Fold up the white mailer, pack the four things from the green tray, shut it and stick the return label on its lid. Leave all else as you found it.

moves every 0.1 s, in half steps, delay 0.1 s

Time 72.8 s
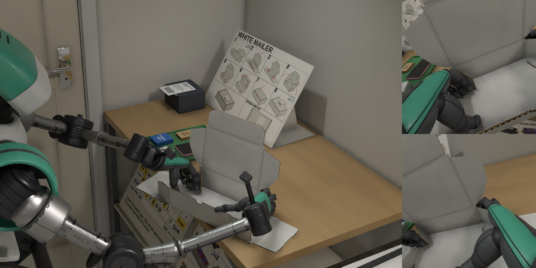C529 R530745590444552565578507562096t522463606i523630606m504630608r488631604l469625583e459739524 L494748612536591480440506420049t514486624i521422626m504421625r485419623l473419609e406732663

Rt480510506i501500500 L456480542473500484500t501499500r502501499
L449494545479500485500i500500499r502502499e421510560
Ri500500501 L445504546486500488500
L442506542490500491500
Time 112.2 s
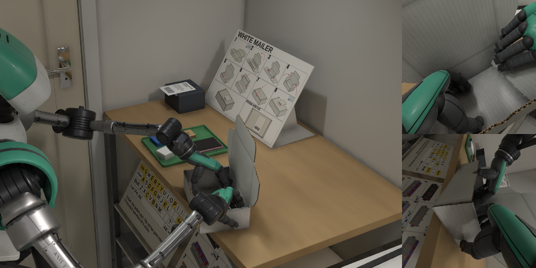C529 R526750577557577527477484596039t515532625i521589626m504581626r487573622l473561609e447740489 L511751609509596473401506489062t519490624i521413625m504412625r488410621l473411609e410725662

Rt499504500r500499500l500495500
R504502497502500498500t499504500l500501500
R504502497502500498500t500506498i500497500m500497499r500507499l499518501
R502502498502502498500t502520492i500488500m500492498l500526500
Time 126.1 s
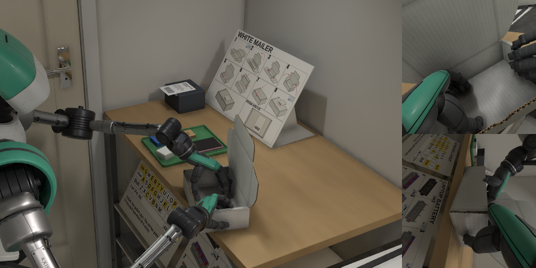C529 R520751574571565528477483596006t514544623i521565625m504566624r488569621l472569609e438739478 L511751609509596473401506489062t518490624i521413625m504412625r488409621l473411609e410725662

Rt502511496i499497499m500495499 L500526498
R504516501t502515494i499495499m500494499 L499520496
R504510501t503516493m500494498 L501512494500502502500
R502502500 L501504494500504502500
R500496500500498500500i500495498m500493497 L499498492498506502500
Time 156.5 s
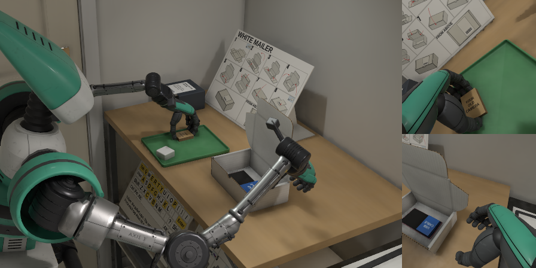C529 R558723582464586535582511556060t515509624i521585625m504585625r487585622l472587609e494719510 L491752700501600501411501455053t515491625i521423626m504423626r487424622l473421609e381713686

Lt501493499l500504500
L496504503t500492500i500503500m500503500r501501500l500503500
L496494503t500491500i500503500
L498480502t500490500i500504500l500502500
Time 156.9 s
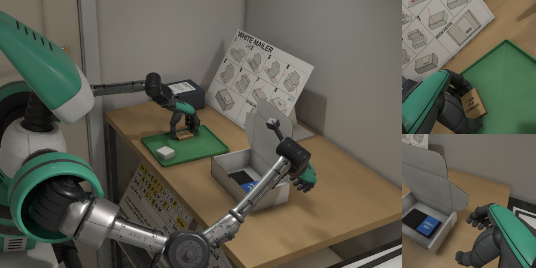C529 R558723582464586535582512556060t515509624i521585625m504585625r487585622l472587609e494719510 L491752700501600501411501455053t515491624i521423625m504423625r487426622l473426609e381713686

L498462500m500503500
L496456501
L496472501t500492499
L496492501
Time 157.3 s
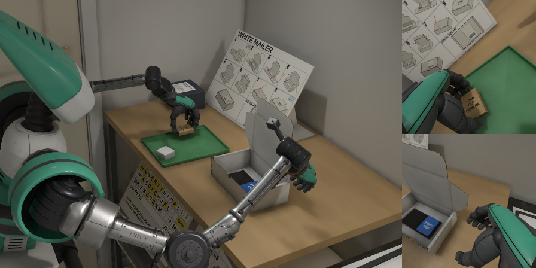C529 R558723582464586535582511556060t515509624i521585625m504585625r487585622l472587609e494719510 L491744701501600501411501455052t515490625i521423626m504423626r488425622l473427609e382711686

hold
hold
L501482496
L508462487
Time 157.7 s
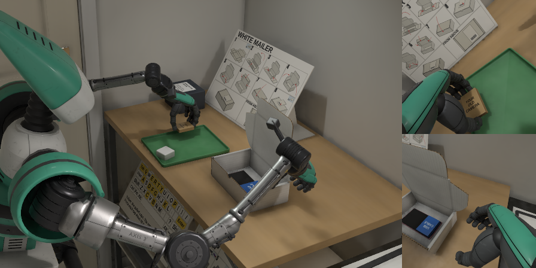C529 R558723582464586535582512556060t515509624i521585625m504585625r487585622l472587609e494719510 L491743700501600501411501455052t515490624i521423626m504423626r488425622l473427609e382711686

L524452463
L541452442
L551454431
L554458424e594496480
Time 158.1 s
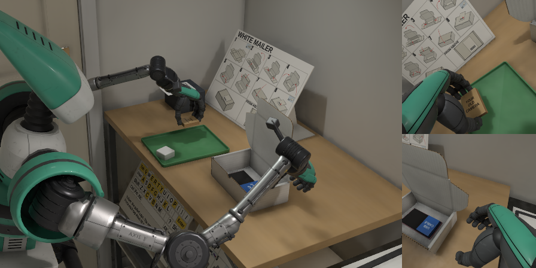C529 R558723582464586535582511556060t515509624i521585625m504585625r487585622l472587609e494719510 L498732691501600501411501455052t515490624i521423626m504423626r488425622l473427609e394711685

L554466422e593492474
L554470422e594492468
L553476418e593492460
L553488416e588492457
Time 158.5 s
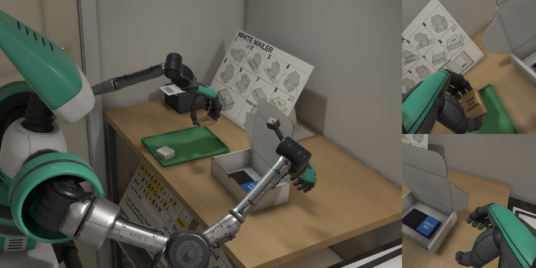C529 R558723582464586535582511556060t515509624i521585625m504585625r487585622l472587609e494719510 L509725676501600501411501454052t515490624i521423626m504423626r488425622l473427609e406710682

L552496414500502498500
L550508412
L548516413
L544524413
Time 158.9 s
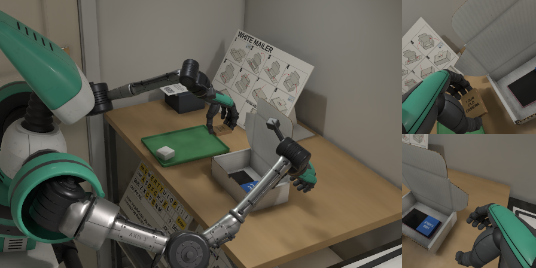C529 R558723582464586535582512556060t515509624i521585625m504585625r487585622l472587609e494719510 L523724655501600501411501455052t515490624i521423626m504423626r488425622l473427609e424710671

L543530416
L541538418
L535554431500502500500e547506441
L524570449e532514452
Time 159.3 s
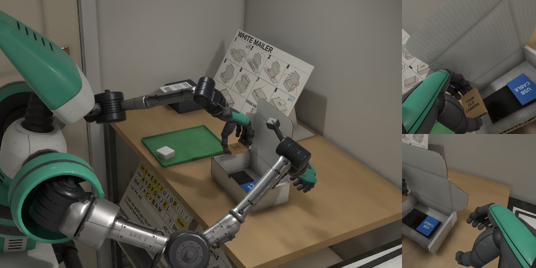C529 R558723582464586535582512556060t515509624i521585625m504585625r487585622l472587609e494719510 L532730639501600501411501455052t515490624i521423626m504423626r488425622l473427609e433711663

L510574474e517522467
L499570494e507524479
L496556503e504520485
L496540503t499494500i500503500r500501499
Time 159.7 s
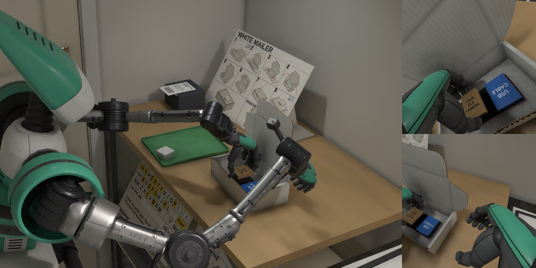C529 R558723582464586535582512556060t515509624i521585625m504585625r487585622l472587609e494719510 L536746631501600501410501456052t515490624i521423626m504423626r488425622l473427609e434717658

L496520501t500498500i500501500m500501500r500501500
L496506501t500501500i500499500m500499500r500499500l500499500
Lt500501500i500498500m500498500r500498500l500498500
Lt500501500i500497500m500497500r500497500l500497500
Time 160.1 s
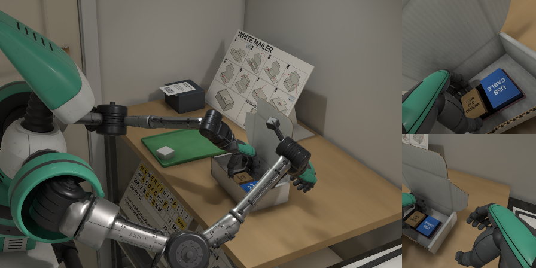C529 R558723582464586535582511556060t515509624i521585625m504585625r487585622l472587609e494719510 L536750631502600501410502456054t515492624i521422626m504423625r487425622l473427609e434718658

Lt500502500i500497500m500497500r500497500l500497500
Lt500505500i500492500m500492500r500493500l500493500
Lt500503500i500490500m500490500r500490500l500488500
Lt500500501i500493500m500489500l500491500
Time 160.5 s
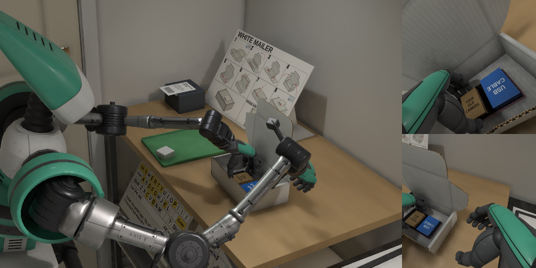C529 R558723582464586535582511556060t515509624i521585625m504585625r487585622l472587609e494719510 L536750631502600501410502456059t515494624i521419626m504420625r487421622l473423609e434718658

Lt500498500i500499500m500494500
Lt500497500m500501500l500497500
hold
Lt500497500
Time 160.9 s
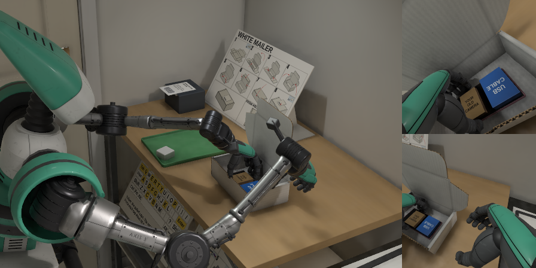C529 R558723582464586535582512556060t515509624i521585625m504585625r487585622l472587609e494719510 L536750631501600501410501456067t515495624i521413626m504411625r487413622l473412609e434718658

hold
Lt500497500m500501500
L496498501
L496476501
L496450503t500496500i500502500m500503500r500502500l500502500
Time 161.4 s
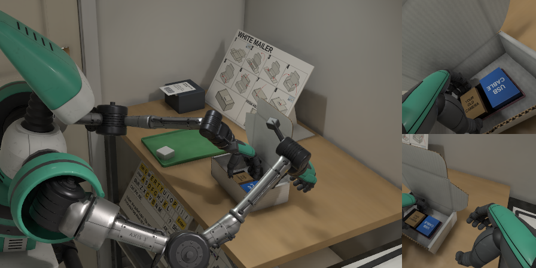C529 R558723582464586535582512556060t515509624i521585625m504585625r487585622l472587609e494719510 L536748631501600501410501456063t515492624i521414626m504414625r487413622l473411609e434717658

L485424507500498500500t500496500i500504500m500505500r500505500l500504500
L470410513500496500500t500499500i500499500m500501500l500504500
L440422528500492500500t500495500i500502500m500501500
L412446541498488500500t500499500m500501500e469486542
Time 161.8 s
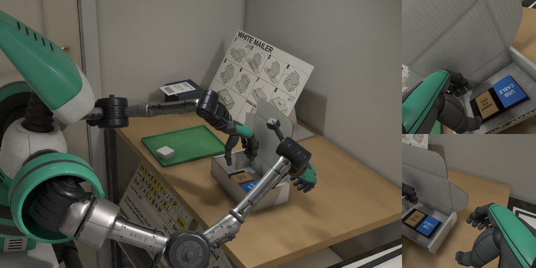C529 R558723582464586536582512556060t515509624i521585625m504585625r487585622l472587609e494719510 L529731634502600501412502453057t515488624i521415626m504416625r487417622l473415609e432712662

L397464550498484500500t500498500i500502500e455494548
L396474554498484502500t500502500i500502500e451498545
L396490556500484502500
L397502560500484502500
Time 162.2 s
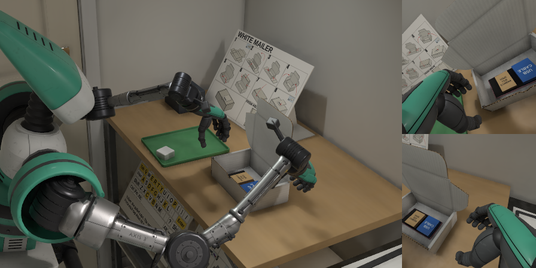C529 R558723582464586535582512556060t515509624i521585625m504585625r487585622l472587609e494719510 L510725644502600501417502444054t515487624i521418626m504418625r487418622l473416609e422712672

L397518564498484502500
L402532567498484502500
L406542569500486502500
L410546568500486502500e409490525
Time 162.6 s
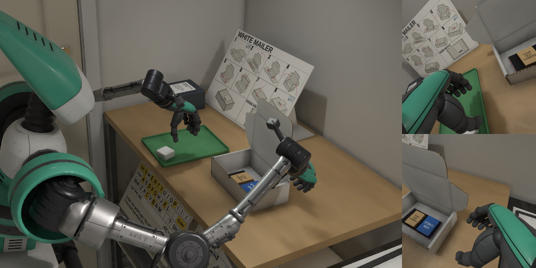C529 R558723582464586535582512556060t515509624i521585625m504585625r487585622l472587609e494719510 L487730658502600501425502434055t515488624i521418626m504418625r487418622l473416609e395714684

L426538555498488502500
L446528540498492502500
L471516521
L489508508500498500500
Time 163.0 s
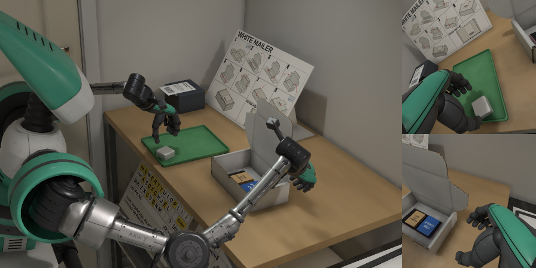C529 R558723582464586535582511556060t515509624i521585625m504585625r487585622l472587609e494719510 L475736667501600501429501430055t515488624i521418626m504418625r487418622l473416609e379710687

hold
hold
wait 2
L496502503
L495502505
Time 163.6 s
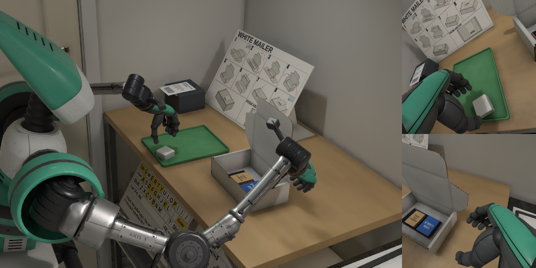C529 R558723582464586535582512556060t515509624i521585625m504585625r487585622l472587609e494719510 L475736667501600501429501429055t515488624i521418626m504418625r487418622l473416609e379710687

hold
L496502503
hold
hold
L496520503500502500500
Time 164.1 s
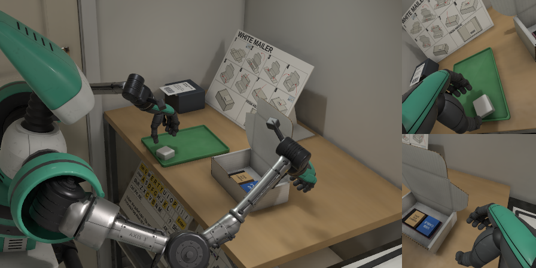C529 R558723582464586535582512556060t515509624i521585625m504585625r487585622l472587609e494719510 L475736667501600501429501429055t515488624i521418626m504418625r487418622l473416609e379710687

L496538503
L494546503500502500500
L496544503
L496538503
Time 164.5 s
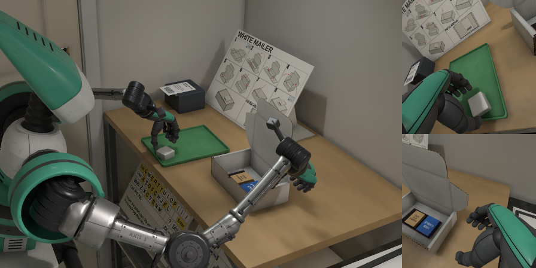C529 R558723582464586535582512556060t515509624i521585625m504585625r487585622l472587609e494719510 L475744667501600501428501431055t515488624i521418626m504418625r487418622l473416609e377712686

L496532503
L494526503
L494518503
hold
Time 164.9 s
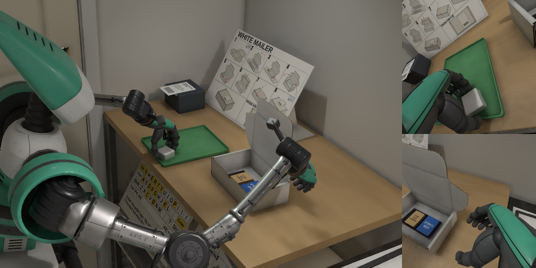C529 R558723582464586535582512556060t515509624i521585625m504585625r487585622l472587609e494719510 L475749667501600501428501431055t515488624i521418626m504418625r487418622l473416609e376713686

hold
Lt500497500i500503500m500503500r500503500l500502500
Lt500492500i500508500m500508500r500509500l500508500
Lt500488500i500512500m500512500r500512500l500511500
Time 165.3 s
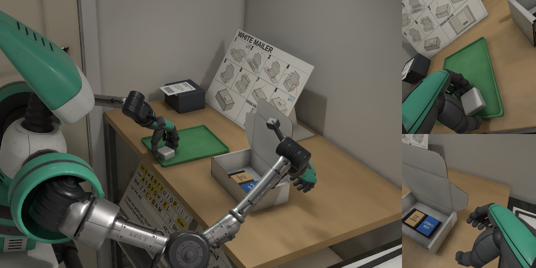C529 R558723582464586535582512556060t515509624i521585625m504585625r487585622l472587609e494719510 L475750667501600501428501430050t515486624i521421626m504421625r487421622l473419609e376713686

Lt500489500i500502500m500512500r500511500l500511500
Lt500500499i500501500m500500499r500504500l500504500
L496504503t501495499i499503499m500500499l500501500
L496502503t501494499
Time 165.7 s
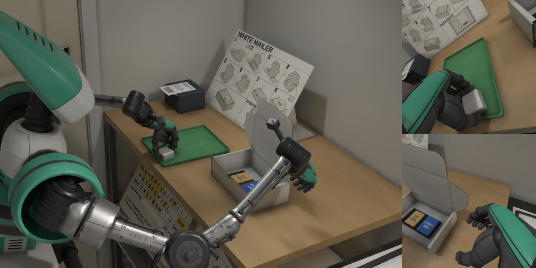C529 R558723582464586535582512556060t515509624i521585625m504585625r487585622l472587609e494719510 L475749667501600501428501431043t515483624i521425626m504425626r487431622l473428609e376713686

L496492503t501492499i500505499m500503499r500501500l499501500
L496480503l499502500
L496464501i500505499m500504499r500502500
L496456501
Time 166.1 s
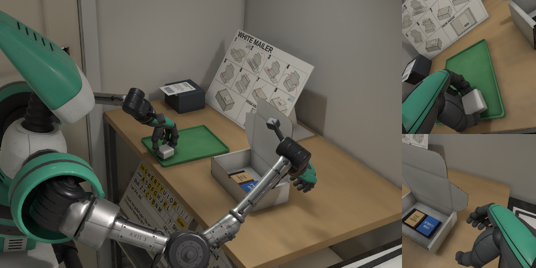C529 R558723582464586535582512556060t515509624i521585625m504585625r487585622l472587609e494719510 L475746667501600501428501430040t515481624i521426625m504425625r487431622l472429609e376712686

L496470501m500503500
L496490503
hold
hold
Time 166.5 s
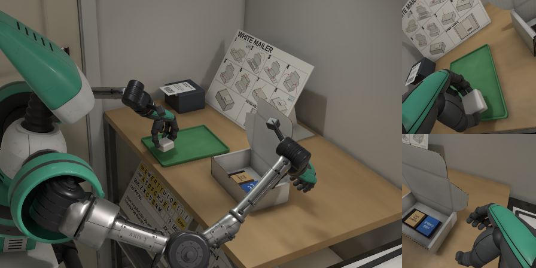C529 R558723582464586535582512556060t515509624i521585625m504585625r487585622l472587609e494719510 L475741667501600501428501430040t515482624i521427625m504426625r487432622l472430609e378711686

L500482498500502500500
L509462492
L533452476500504500500e583512490
L554448458500508500500
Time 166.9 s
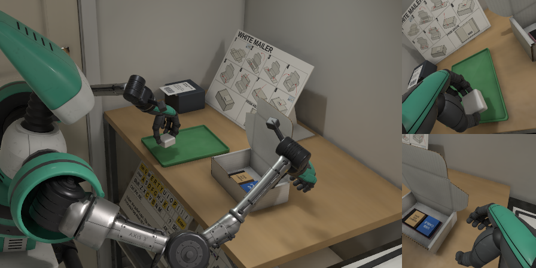C529 R558723582464586535582511556060t515509624i521585625m504585625r487585622l472587609e494719510 L479734665501600501427501432040t515482624i521427625m504426625r487432622l472430609e384712686

L566450448500510500500
L570456446500510500500
L572462443500510498500
L574470443500510498500
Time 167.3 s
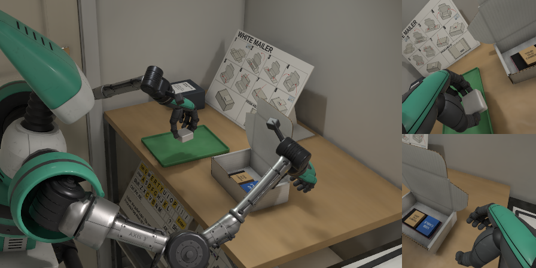C529 R558723582464586535582512556060t515509624i521585625m504585625r487585622l472587609e493719510 L493725655501600501423501437040t515482624i521427625m504426625r487432622l472430609e401713682

L575482441500510498500t499493499
L577490438500512498500e592482446
L577500440500512498500e586480443
L577508442500510498500e579484438
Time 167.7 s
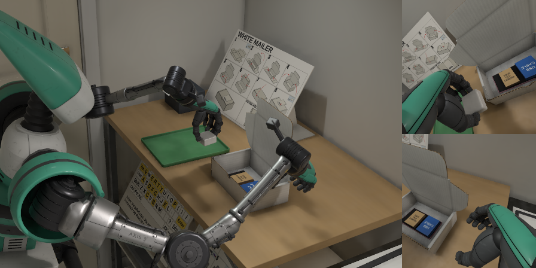C529 R558723582464586535582512556060t515509624i521585625m504585625r487585622l472587609e494719510 L510721641501600501418501443040t514482624i521427625m504426626r487432622l472430609e421711673

L576518443500510498500
L575522441500510498500
L575528441500510498500
L574530443499510496500
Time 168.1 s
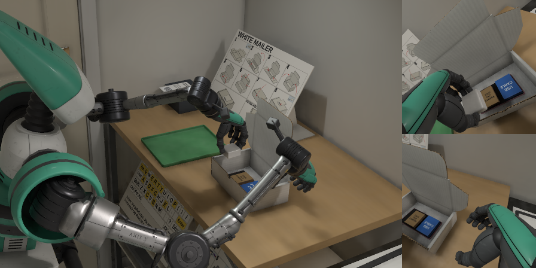C529 R558723582464586535582511556060t515509624i521585625m504585625r487585622l472587609e494719510 L530725626500600501413500451040t514482624i521427625m504426626r487432622l472430609e438708658

L568540448499508496500
L559550455499506496500
L533562476500504498500
L507566495e506516477
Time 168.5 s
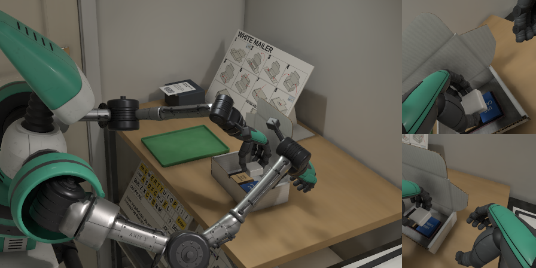C529 R558723582464586535582512556060t515509624i521585625m504585625r487585622l472587609e494719510 L542733617500600501411501455040t514482624i521427625m504426626r487432622l472430609e444708647

L497558505
L495542507t501495500i500503500
L494522503t500498500i500501500m500501500
Lt500501500i500499500m500499500r500499500l500499500
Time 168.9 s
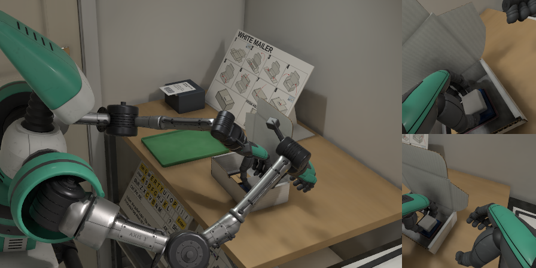C529 R558723582464586535582512556060t515509624i521585625m504585625r487585622l472587609e494719510 L543743617501600501411501455041t514482624i521426625m504426626r487432622l472430609e443712647

Li500499500m500498500r500498500l500498500
Lt500502500i500498500m500498500r500497500l500497500
L496502503t500503500i500498500m500497500r500497500l500497500
Lt500504500i500496500m500495500r500494500l500494500
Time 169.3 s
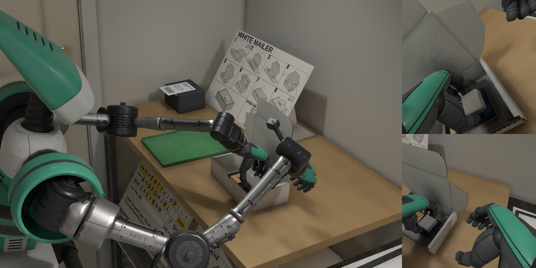C529 R558723582464586535582512556060t515509624i521585625m504585625r487585622l472587609e494719510 L543744617501600501411501455044t514484624i521425625m504423626r487430622l472427609e443712647

Li500496500m500496500r500490500l500490500
Lt501501500
hold
Li500499500
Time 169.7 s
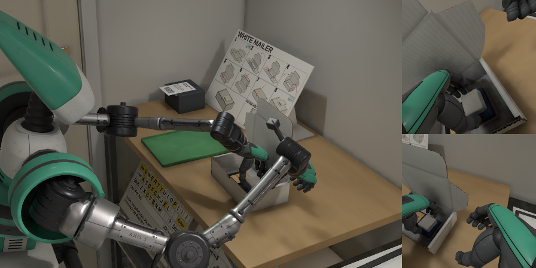C529 R558723582464586535582512556060t515509624i521585625m504585625r487585622l472587609e494719510 L543744617501600501411501455052t514487624i521420625m504419626r487420622l472417610e443712647

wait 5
L496500499
hold
L496500501
hold
hold
R494480501499502492500t500505500i500494500m500495500r500495500l500495500 L494478499t500494500i500506500m500506499r500506500l500505500
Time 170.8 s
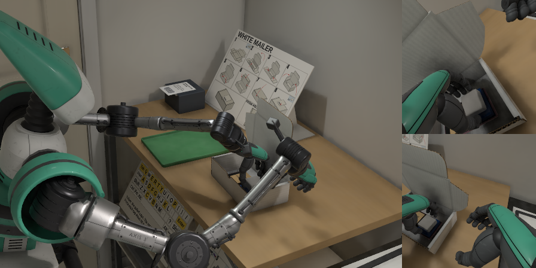C529 R558723582464586535582512556060t515509624i521585625m504585625r487585622l472587609e494719510 L543744617501600501411501455052t515487624i521420625m504419626r487419622l472417609e443712647

R490458500497504484500i500489500m500489500r500489500l500490500 L486456500498500498500t500489500i500511500m500512499r500512500l500510500
R486434498498506474500t500505500i500495500m500494500r500495500l500495500 L470442513491498495500t500498500i500501500m500501500r500506500l500506500
R486418500495510468500t500504500i500495500m500496500r500495500l500496500 L455442536484494490500t501494500i500502500m500501500r500504499l500505500
R487412516494510466500t500504500m500498500r500497500l500498500 L446452562473492484500t500498500i500504500m500503500r500503499
